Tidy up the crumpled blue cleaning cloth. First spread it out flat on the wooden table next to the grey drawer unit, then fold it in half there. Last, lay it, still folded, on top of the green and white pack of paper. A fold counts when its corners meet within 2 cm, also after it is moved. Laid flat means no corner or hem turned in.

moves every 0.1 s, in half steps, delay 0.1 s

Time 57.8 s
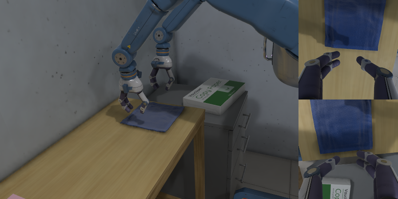C525 R501609513489599489413496550040t500471645i512528647m488528647e571499495 L473608461502599516589505454040t500529645i512472646m488472646e531497420

hold
hold
R505498496
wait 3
R503496497
hold
hold
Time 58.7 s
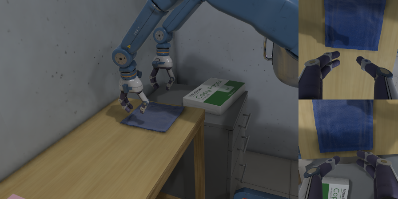C525 R501608513489599489412496547040t500471645i512528647m488528647e571499495 L473608461502599516589505454040t500529645i512472646m488472646e531497420

hold
R499512487 L510512508
R495528480 L516528521500502500500
R489548472 L523550536
R484558470499502503500 L525562541
R488560473 L522562534502502499500
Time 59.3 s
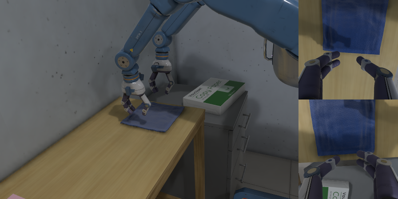C525 R500614511489599489412496547040t500471645i512528647m488528647e569503494 L475614465503599516588505454040t500529645i512472646m488472646e531501424

R495552480 L516552521
R501544488 L512544508
R506534493 L507534501
R506518495 L505518498
hold
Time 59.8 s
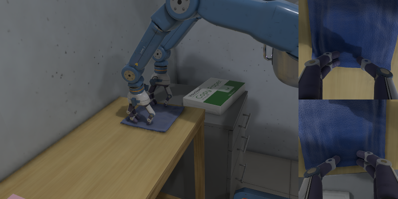C525 R497628507488599489413495548040t500471645i512528647m488528647e565514495 L478628471503599516588505453040t500529645i512472646m488472646e529512429

hold
hold
hold
R505500496 L504500500
R505502496t500505500i500495500m500495500 L506502499t500495500i500504500m500504500
